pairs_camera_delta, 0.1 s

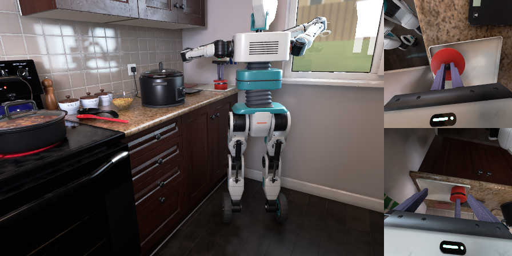R 448 -464 1852, -52 64 57, -53 27 -80, 128. L 229 -396 1921, 3 95 31, -85 -14 52, 16. Base. Camera 1226, -3 -95 -31

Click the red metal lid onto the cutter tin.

R: position x=+0 y=+0 z=+0 | L: position x=+3 y=+10 z=+1 rotation rx=-0.1 ry=+0.1 rz=-0.2 grip=-16 | base forward=+0 left=+0 turn_left=+0.0
